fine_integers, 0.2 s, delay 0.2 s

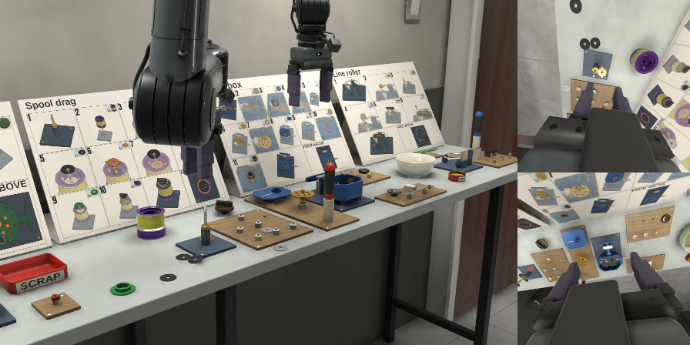R 380 -319 1033, 0 0 -100, 0 -100 0, 94. L 283 82 949, -1 0 -100, 100 0 -1, 37. Camera -637 734 1254, 72 -64 -27, -66 -75 0
37989,-31942,103337,-31404,9,-31,9400,28266,8167,94858,-22159,-22221,92,3743

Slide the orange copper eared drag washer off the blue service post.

37931,-32007,103302,-31416,-1,12,9400,28050,6806,89264,-15989,-27035,43,3743
